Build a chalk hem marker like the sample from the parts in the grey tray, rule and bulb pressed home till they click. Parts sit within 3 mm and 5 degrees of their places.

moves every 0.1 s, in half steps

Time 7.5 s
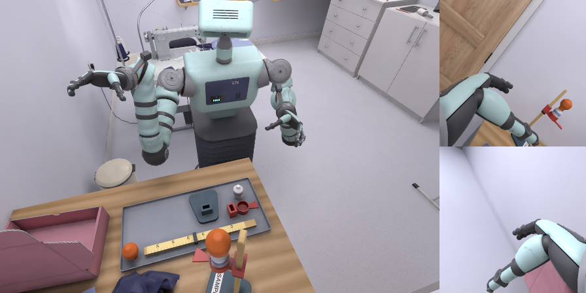C545 R430567362526500403411460477081t513490603i518589604m503590605e437648393 L544616378435504424424501565081t513510603i518411604m503411605e579681448

R500496504 L500496502
R500490506e522496502 L500490504
R500476508498500500500e558482505 L500476506498500500500e504480506
R500460510e576466513 L500460506e506462512
R502448508e576450519 L500448506e504450512
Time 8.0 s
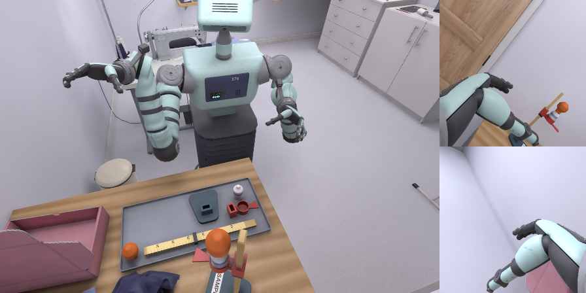C545 R429562362526499403411460477081t513490603i518589604m503590605e448643393 L544611378435504424424502565081t513510603i518411604m503411605e579677448

R502440506e570440521 L500442506e502444508
R500450504e552448523 L500450504e504448512
R498458500e538458525 L500458502e506452516
R500460498e534458525 L500460500e506454516
R500460500e534458525 L500460500e504454514
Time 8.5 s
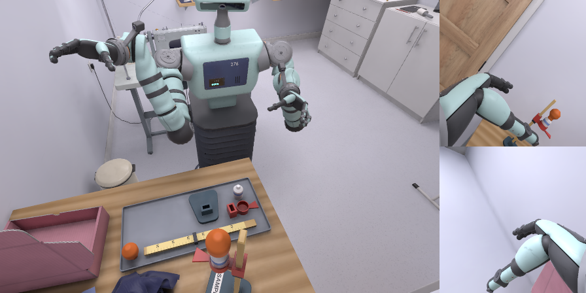C545 R430549363526499403411460477081t513490603i518589604m503590605e462628399 L544598379435504424424502565081t513510603i518411604m503411605e580663451

R502462500e534458525 L500462500e504456516
R502464500e539456527 L502464500e506456516
R500472500e539460529 L502472500e508460520
R500486498502500500500e537472525 L500486500502500500500e506474518
Re522488514
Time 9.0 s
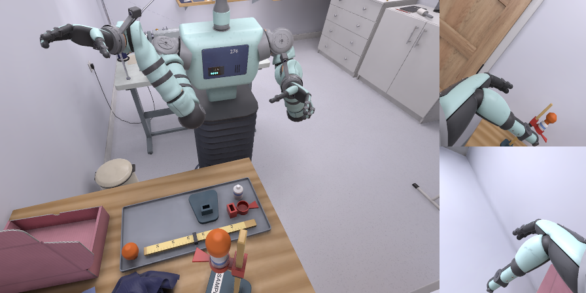C545 R430541362526500403411460476081t513490603i518589604m503590605e472617406 L544591379435504424424501565081t513510603i518411604m503411605e581652456

hold
hold
hold
hold
E488499
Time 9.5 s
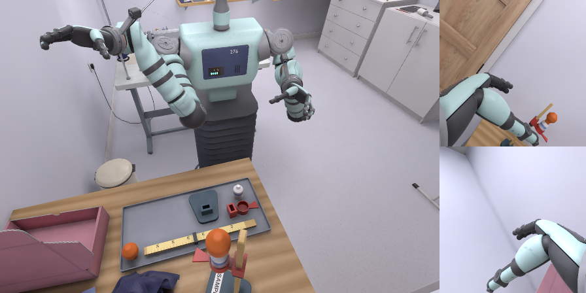C545 R430541362526500403411460476081t513490603i518589604m503590605e473617406 L544591378435504424424501565081t513510603i518411604m503411605e581652456

R500496504 E463496
E436493
E420491
E427492
E452495
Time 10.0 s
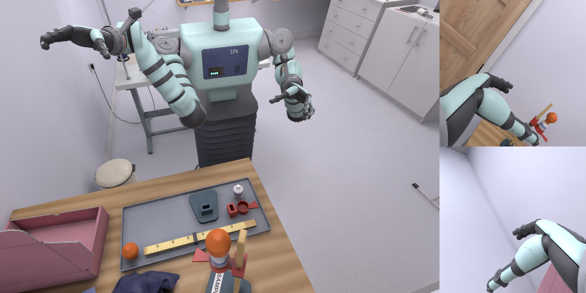C545 R430542361526500403411460476081t513490603i518589604m503590605e473617407 L544591378435504424424501565081t513510603i518411604m503411605e581652456

hold
hold
hold
hold
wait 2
B500500502
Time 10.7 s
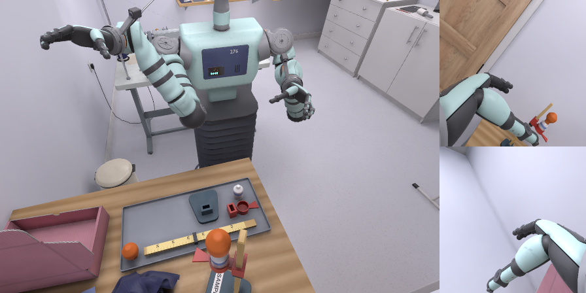C545 R430541362526500403411460476081t513490603i518589604m503590605e473617406 L544591378435504424424501565081t513510603i518411604m503411605e581652456

B498501511
B495502526
L502496506 B493503543
B491504555
B489505563
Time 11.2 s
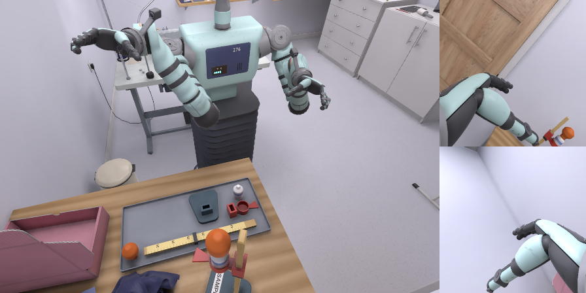C545 R450541357539500408416460464081t513490603i518589604m503590605e485616407 L561591390446504416416501554081t513510603i518411604m503411605e586652469

B489505565
B490505561
B491504551
B493503538
B496501521
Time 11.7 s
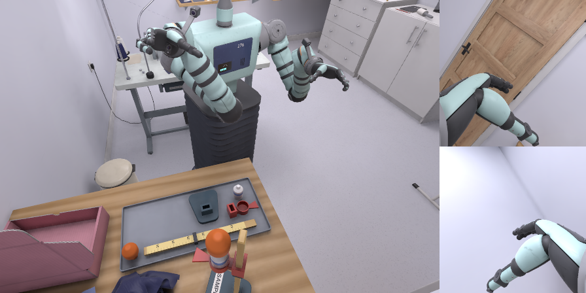C545 R479541356556500417424460449081t513490603i518589604m503590605e504617412 L581591410463504407407501537081t513510603i518411604m503411605e591652494

hold
hold
hold
hold
hold
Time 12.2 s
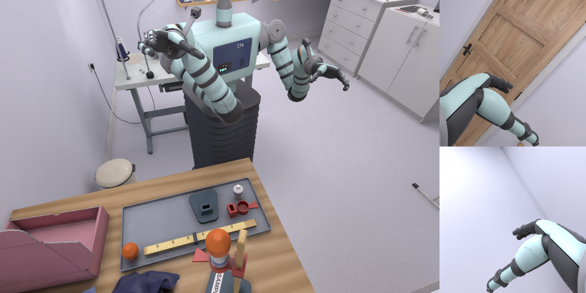C545 R479542355556500417424460448081t513490603i518589604m503590605e505617412 L581591409463505407407501537081t513510603i518411604m503411605e591652495

R500506502500498502500t500502501i500498501m500497500e490514499
R500520496500498504500t500508501i500492501m500492500e478532495
R501536488502496506500t500511501i500489501m500488500e459552493
R501552482503494508500t500512500i500488500m500488500e437570492
R503570478505490512500t500512500i500489500m500488500e414588498
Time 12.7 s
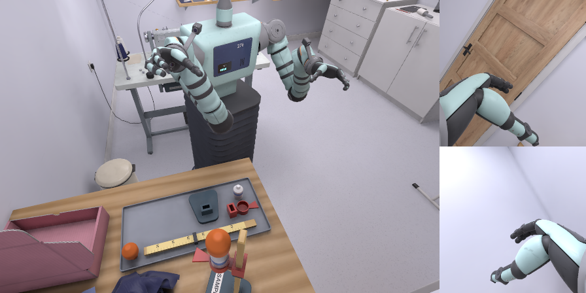C545 R480552352559505420429457445063t513502604i518576605m503577605e496627411 L581591409463504407407501537081t513510603i518411604m503411605e591652495

R502586476505488516500t500512500i500489500m500488500e390598505
R500594476507486518500t500513500i500488500m500488500e371596512
R500598476509486519500t500506500i500498500m500499500e363582523
R500600476509484521500t501521496i500488498m500494498e384566534
R498602476512484523500t500502500i500496500m500496500e412550540
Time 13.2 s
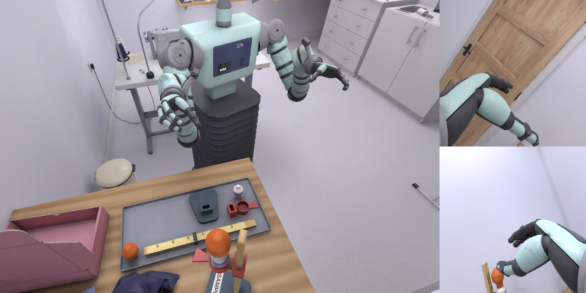C545 R481580345566522429445450433032t513520604i518563605m503566605e465650416 L581591409463505407407501537081t513510603i518411604m503411605e591652495

R499600480514482525500t500505500i500495500m500496500
R497598482516482527500t502518495i499486497m500490499
R495600484518482527500t500497500i500501500m500499500
R493600484518482529500t500494501
R493598486522480531500
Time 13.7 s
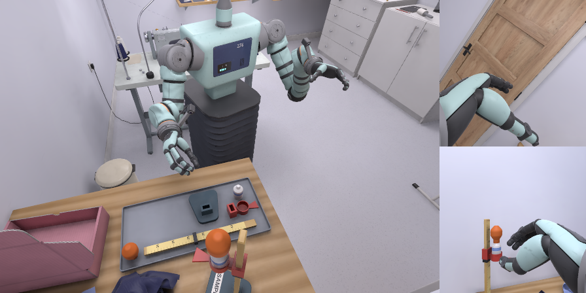C545 R480609340568550446470451418028t513521604i517560605m503561605e445658426 L581591409463504407407501537081t513510603i518411604m503411605e591652495

R493598486524478530500t499493501
R495598486526478530500
R495600488528478532500
R497600488530478534500
R499598488530476534500
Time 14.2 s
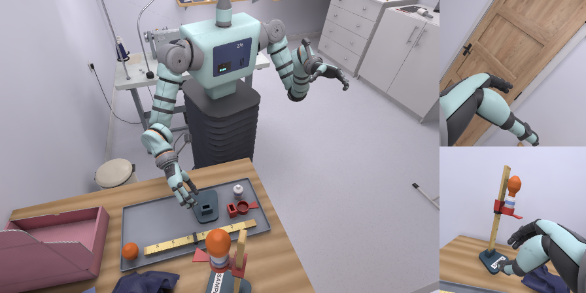C545 R478639337556579476502470405033t513516604i518562605m503562605e431654426 L581591409463505407407501537081t513510603i518411604m503411605e591652495

R501596486530476532500e488476473
R503590486528478530500
R505576490524480527500
R505560492519484521500
R504540496515490515500
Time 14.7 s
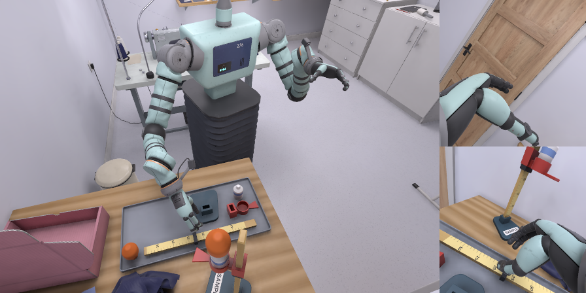C545 R479660334538592504523494403033t513516604i518562605m503562605e430648418 L581591409463505407407501537081t513510603i518411604m503411605e591652495

R502522498509494509500
R502510502
hold
R500496502500500500500
hold
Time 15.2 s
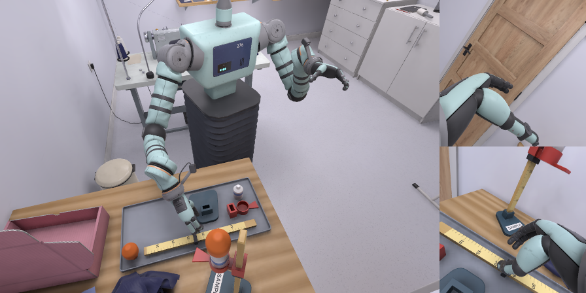C545 R479664334534594509526500404033t513516604i518562605m503562605e431647417 L581591409463504407407501537081t513510603i518411604m503411605e590652495

hold
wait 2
R502494504
R502492506
hold
hold
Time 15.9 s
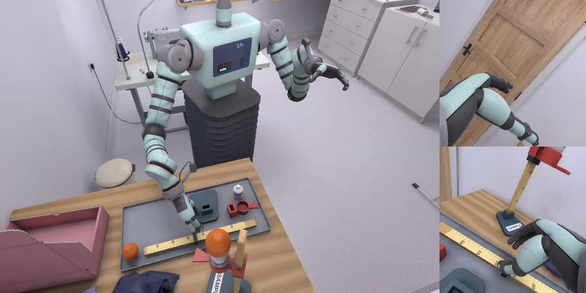C545 R479664334534594509526500404033t513516604i518562605m503562605e431647417 L581591409463504407407501537081t513510603i518411604m503411605e591652495

R500504500
R500514498
R498526494
R497536492
R500542494500500500500
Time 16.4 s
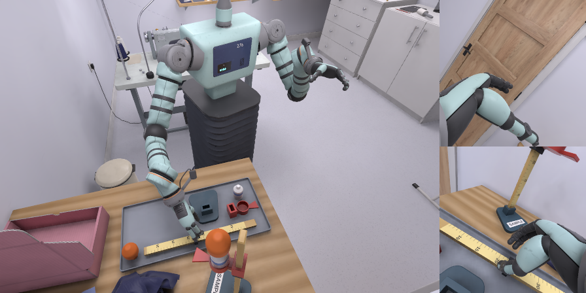C545 R479671332534594509526500404033t513516604i518562605m503562605e432648417 L581591409463505407407501537081t513510603i518411604m503411605e591652495

R502542496
R502538500
R504532504
R506526504500500500500
R504522504
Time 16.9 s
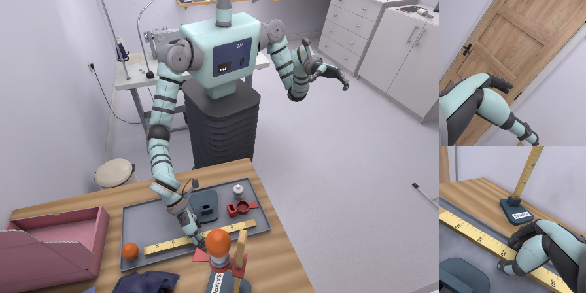C545 R480681332534593510526500404033t513516604i518562605m503562605e434650419 L581591409463504407407501537081t513510603i518411604m503411605e591652495

R504514504
R502508504
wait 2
R500496502
hold
Rt501507500i500493500m500494500
Rt501510500i500489500m500489500
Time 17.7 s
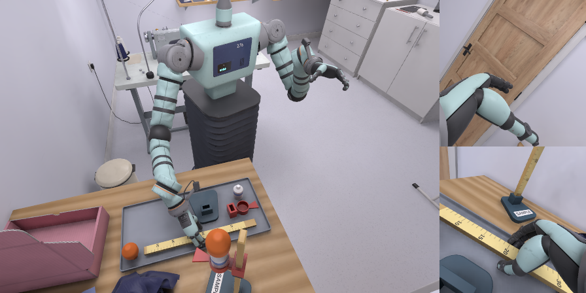C545 R480683332534593509526500404032t513517604i518561605m503562605e435651419 L581591409463504407407501537081t513510603i518411604m503411605e591652495

hold
hold
Rt501508499i500492499m500492499
Rt501513498i500490498m500489498
Rt501517497i499487497m500487497
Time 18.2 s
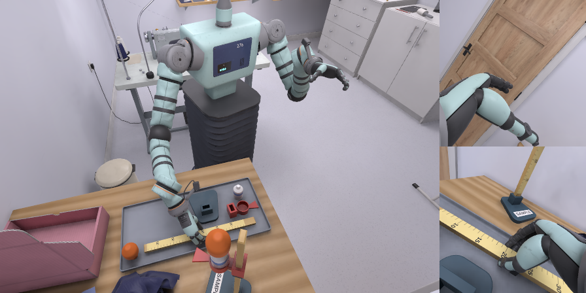C545 R480683332534593509526500404020t513521605i518553606m503553606e435651419 L581591409463504407407501537081t513510603i518411604m503411605e591652495

Rt502522495i499487496m501486495
Rt502527492i499486495m501486494
Rt503532489m501487493
hold
hold
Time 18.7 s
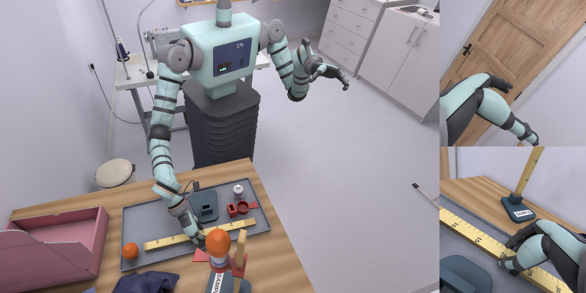C545 R480683332534593509526500404018t514521606i518551606m503551606e435651419 L581591409463504407407501537081t513510603i518411604m503411605e591652495

R500492502t498508497i499500499m500500498
R500484502t498512495i499499498m500500497
R504470502498498502500t499516493i499498497m501499496e506498496
R506458502494496502500t500519492i499494497m501495496
R512440501488494505500t501522492i500491497m501491496
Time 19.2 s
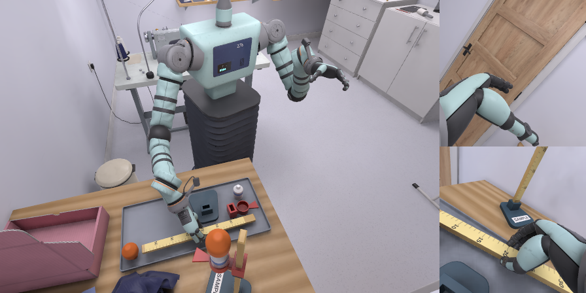C545 R481677331533594507528498404019t512525603i517556605m504556605e435650419 L581591409463505407407501537081t513510603i518411604m503411605e591652495

R518426501485490509500t501522493i500486497m501487496
R522416501479486511500
R524408500475482514500
R528408502471480514500
R528410504469480516500
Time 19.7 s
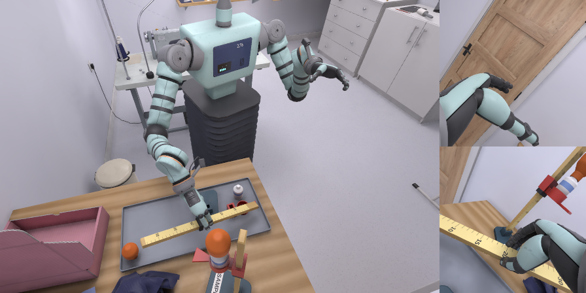C545 R487654331521597489544481412019t511523604i518554606m505555605e433646414 L581591409463504407407501537081t513510603i518411604m503411605e591652495

R526416506469480516500
R524420506469480516500e505484482
R523428509469480518500
R521432511469480518500
R517438513469480518500
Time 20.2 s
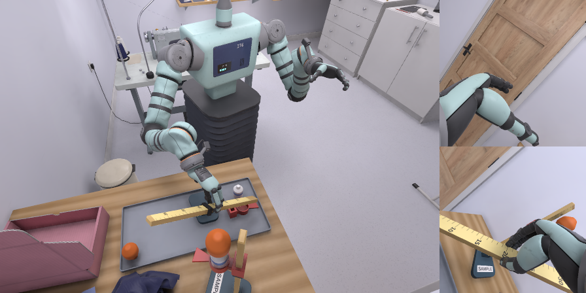C545 R493634331509593463563466430019t511523604i518554606m505555605e433641410 L581591409463504407407501537081t513510603i518411604m503411605e591652495

R513442515469480518500
R511448517469478518500
R509454519471478518500
R507462522471480518500
R506468524471480518500
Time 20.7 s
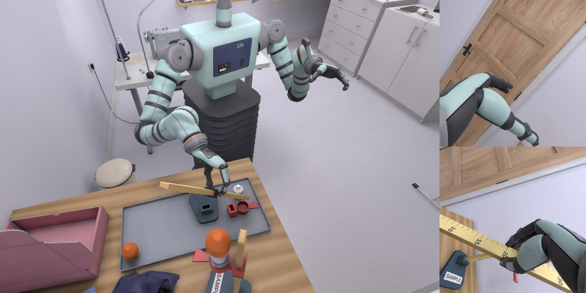C545 R495622335503579439581463455019t511523604i518554606m505555605e428638408 L581591409463504407407501537081t513510603i518411604m503411605e591652495

R502474526471478520500
R498478528471478520500e475498512
R494484528473478520500
R492490531473478520500
R488498533473476520500
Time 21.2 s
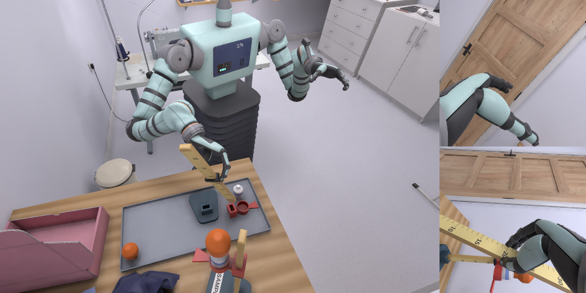C545 R494618342504561421594471483019t511523604i518554606m505555605e420636412 L581591409463504407407501537081t513510603i518411604m503411605e591652495

R484504535473476522500
R480512537475474522500
R477516540477474520500
R475518540479474519500e447490542
R474520536481474517500
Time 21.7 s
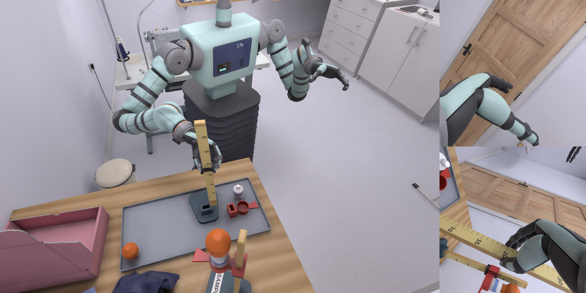C545 R488622351515544411599489511019t511523604i518554606m505555605e405634422 L581591409463504407407501537081t513510603i518411604m503411605e591652495

R476520532485478515500
R478516526487482513500
R485510519491486509500
R491504513494490506500
R497500508
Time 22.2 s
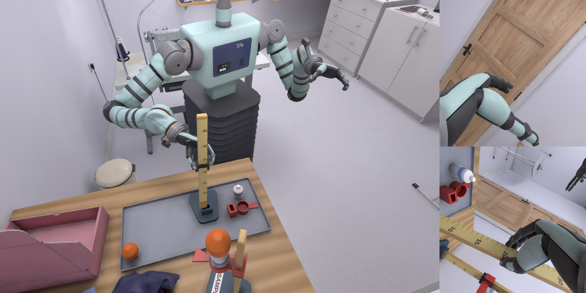C545 R484626356524537410597500525019t511523604i518554606m505555605e395629429 L581591409463504407407501537081t513510603i518411604m503411605e591652495

hold
hold
R498502502504498494500
R494506500507498489500
R494506500507498491500
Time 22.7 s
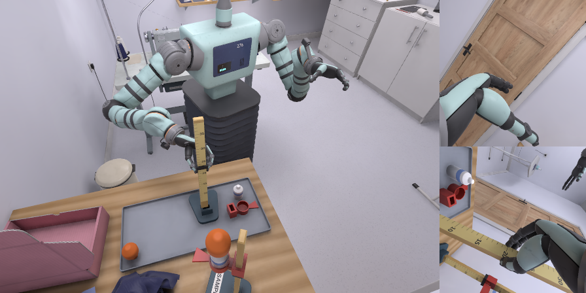C545 R483627356526539412596494526019t511523604i518554606m505555605e394628431 L581591409463505407407501537081t513510603i518411604m503411605e591652495

R496504500506498494500
hold
R500498504500500498500
hold
hold
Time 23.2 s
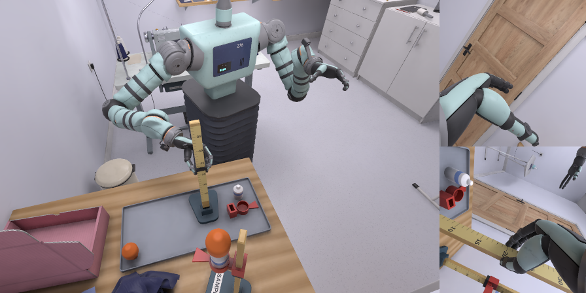C545 R482628356528540413596491527019t511523604i518554606m505555605e394628432 L581591409463505407407501537081t513510603i518411604m503411605e591652495

R502498504498500500500
R502500504
R502504502
R502508502
R500506504
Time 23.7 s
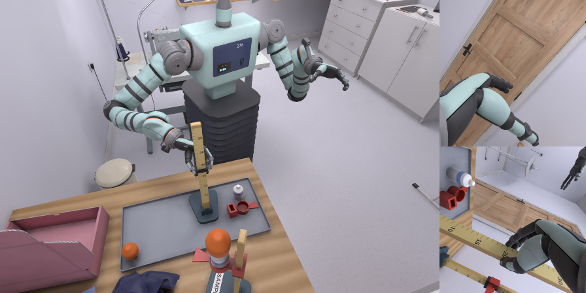C545 R483630356528540413596491527019t511523604i518554606m505555605e394630432 L581591409463505407407501537081t513510603i518411604m503411605e591652495

R500504504
hold
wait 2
R500498502t503518495i499487496m499494498
R500500502t505534484i499476489m499488495
R500504504t508546471i498468482m499483491
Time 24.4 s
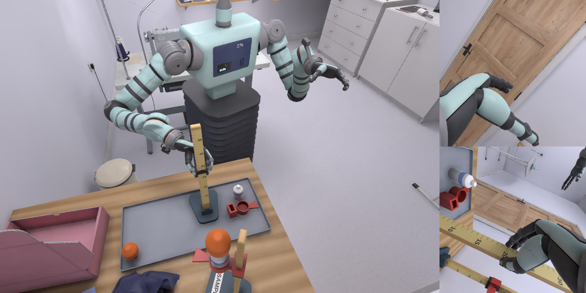C545 R483632356528540413596491527019t512523604i517553606m504555606e394630433 L581591409463505407407501537081t513510603i518411604m503411605e591652495

R500510504
R500512504
R502514502i499471483m502482491e506514506
R502518500i499473485e508516505
R500520500e506514506
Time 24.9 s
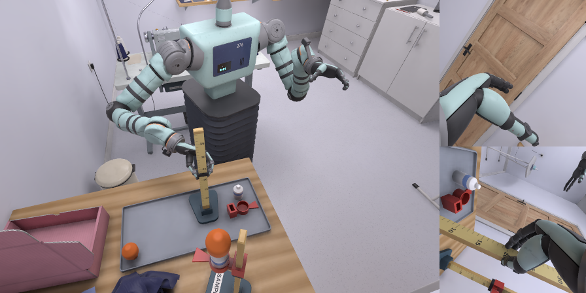C545 R483635356528540413596491527016t510525604i518550605m503556606e395632434 L581591410463504407407501537081t513510603i518411604m503411605e591652495

R500520500e504512506
R500520498e504510506
R500518498e504510504
R500522498500500502500i499471483m499482491e504510504
hold
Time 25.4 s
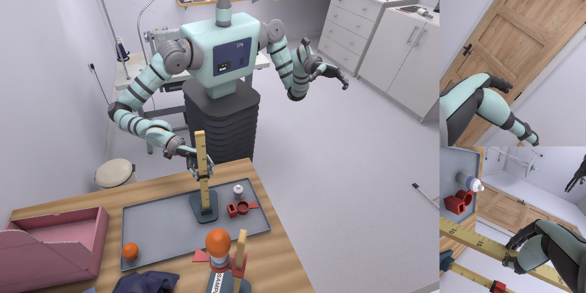C545 R483638356529538412596491528015t507525604i517551605m505556606e396634435 L581591410463504407407501537081t513510603i518411604m503411605e591652495

hold
R500512496
R500504498
R502498498
R502492500
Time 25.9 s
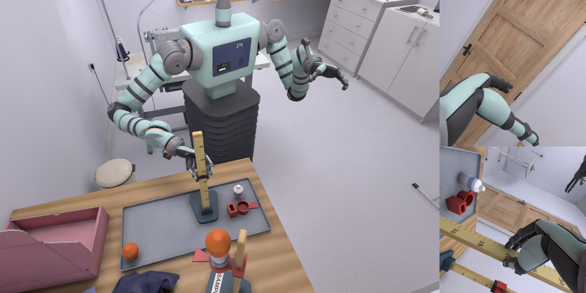C545 R483638356529539413596491528015t507525604i518550605m503556605e396634435 L580591410463504407407501537081t513510603i518411604m503411605e591652495

R502490500
R502488502
hold
hold
hold
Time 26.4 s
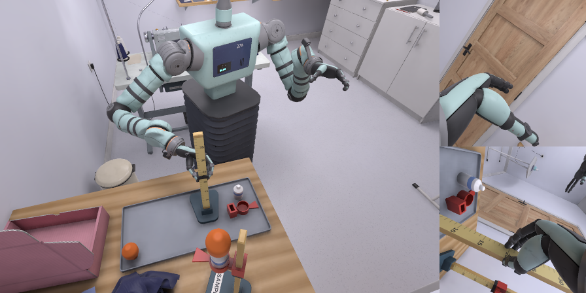C545 R483638356529540413596491527015t508526604i519551605m503556606e395633435 L581591409463505407407501537081t513510603i518411604m503411605e591652495

Rt510543473
Rt507535482i498477488m501486494
R500492504t502513496i499492497m500495498
Rt500499500i500501500m500501500
Rt500499500
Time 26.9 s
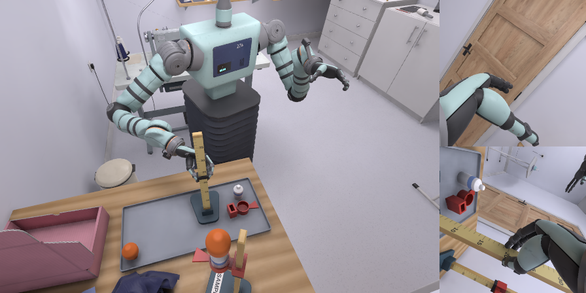C545 R483638355529539413596491527017t509525604i519551605m503557606e395633435 L581591409463505407407501537081t513510603i518411604m503411605e591652495

R500494506t499498500i500502500m500501500
R500498506t499498499i500503500m500502499
R499496508t500494499i500506500m500505499
R495492516t503489500i500511500m500510499
R494486524502502500500t504486501i500516500m500514500
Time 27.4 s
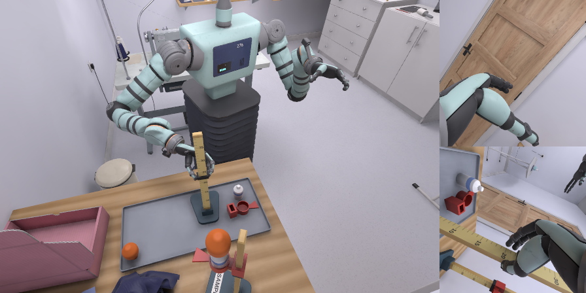C545 R482637357528539413596491527026t508520603i519556605m503561605e394633436 L581591409463505407407501537081t513510603i518411604m503411605e591652495

R494486530508504501500t503484501i499518500m500517500
R496486534512506501500t502483501i499519500m500518500
R502490532520512501500t501486500i499515500
R506494526530516502500m501506500
R511498515536522504500m501500500
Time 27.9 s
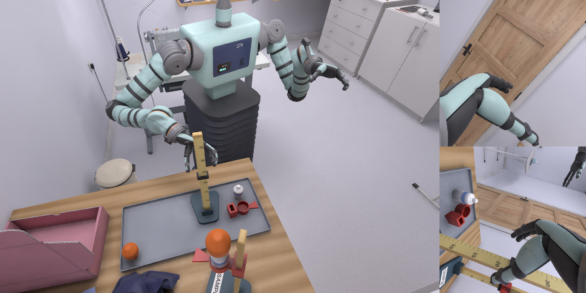C545 R481635365522551417598489519072t512498605i518581606m503584605e394632437 L581591409463504407407501537081t513510603i518411604m503411605e591652495

R518504507540528503500e527496450
R522508501542534505500m500499500e536492438
R524508498542538505500
R526508496538542506500
R528510496534544506500
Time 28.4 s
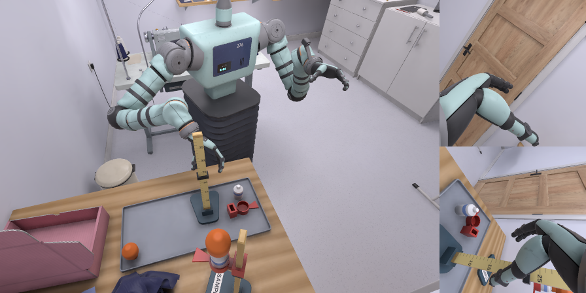C545 R486639365494581442598494481075t512496604i518583605m504583605e403629420 L581591409464505407407501537081t513510603i518411604m503411605e591652495

R530512494531546508500
R532514492527548508500
R533518490521550509500
R535524486517552509500e585510454
R541532483509552507500
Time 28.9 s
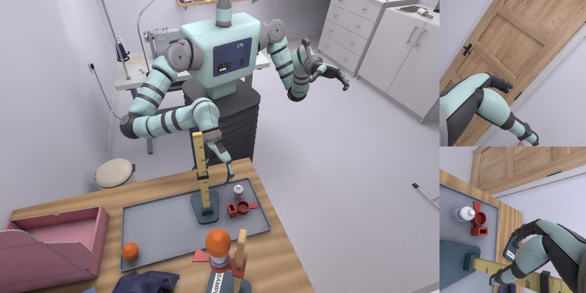C545 R494645363467590472579510439075t512496604i518583605m504583605e423627404 L581591409464505407407501537081t513510603i518411604m503411605e590652495

R543540481500552506500
R545546479490552507500
R545550479484548505500
R539548483482538503500
R531542486482530501500
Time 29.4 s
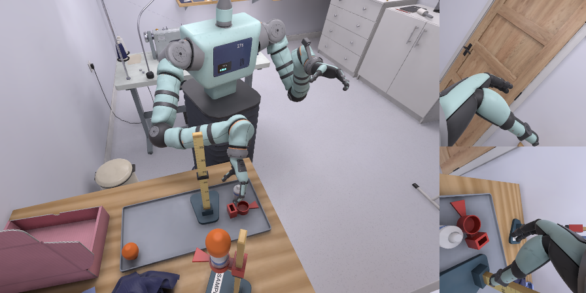C545 R506658357452586484544507410075t512496604i518583605m504583605e446634401 L581591409464504407407501537081t513510603i518411604m503411605e590652495

R521532491486520499500
R514522495490512499500
R506510500
hold
hold
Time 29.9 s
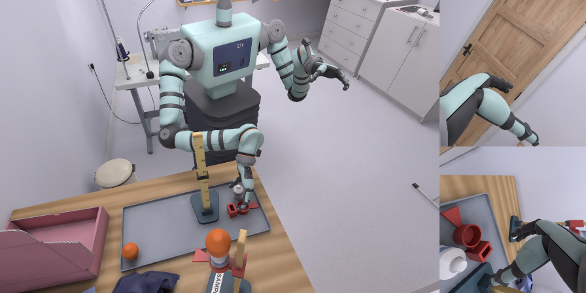C545 R509663355450585482534500406075t512496604i518583605m504583605e451637402 L581591409463504407407501537081t513510603i518411604m503411605e590652495

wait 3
R498498502
hold
R498498502
hold
hold
R498506500t500503500i500497500m500497500
R498518498t500506500i500495500m500495500
